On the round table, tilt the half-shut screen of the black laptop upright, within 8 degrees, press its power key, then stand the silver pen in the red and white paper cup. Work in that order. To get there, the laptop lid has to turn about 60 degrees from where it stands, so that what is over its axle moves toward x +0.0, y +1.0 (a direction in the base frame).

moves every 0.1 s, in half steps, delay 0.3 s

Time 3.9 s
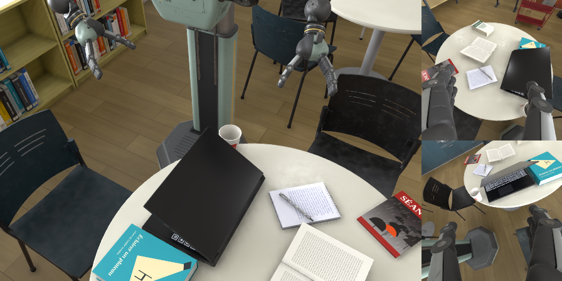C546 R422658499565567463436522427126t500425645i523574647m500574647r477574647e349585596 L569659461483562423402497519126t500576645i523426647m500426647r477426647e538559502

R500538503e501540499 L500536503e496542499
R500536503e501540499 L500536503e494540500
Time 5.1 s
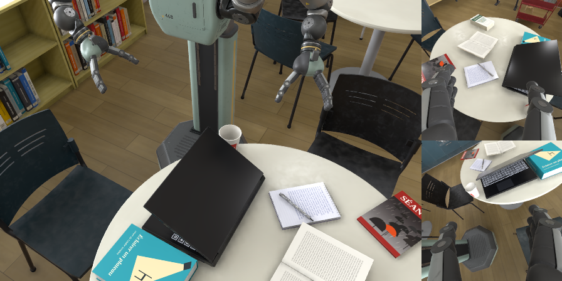C546 R422672499565567463435523427126t500425645i523574647m500574647r477574647e350601597 L569673461483562424402497519126t500576645i523426647m500426647r477426647e537574503

R532540475517520491500t500509499i500490499m500490499r500490499 L446478421531514485500t500490500i500510500m500510500r500510500e392520500
R532538475515520493500t500508499i500490499m500490499r500490499 L442484425532512484500t500492500i500510500m500510500r500510500e405532490
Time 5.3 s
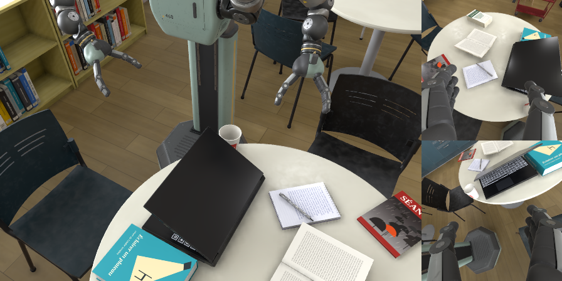C546 R424675496564567463432527432122t500429645i523569647m500569647r477569647e349604594 L566671455482568429403499523122t500571645i523431647m500431647r477431647e529573505

R533540477518520492500t500506500i500490500m500490500r500490500 L435488427532510484500t500494500i500511500m500511500r500511500e419536489
R532540478518520492500t500506500i500490500m500490500r500490500 L429494432531510485500t500494500i500511500m500511500r500511500e437536487
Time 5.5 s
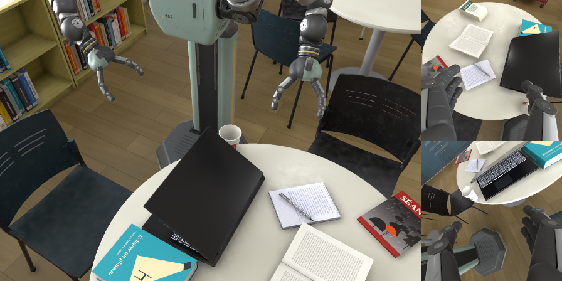C546 R427680493564568463429534439109t500435646i523562647m500562647r477562647e350605588 L560669446481576438404500529109t500565645i523438647m500438647r477438647e519572507

R533538477517520491500t500507500i500489500m500489500r500489500 L421498435531508482500t500493500i500511500m500511500r500511500e446538484
R532538478515520493500t500508500i500488500m500488500r500488500 L415504441529506481500t500492499i500511500m500511500r500511500e454540484
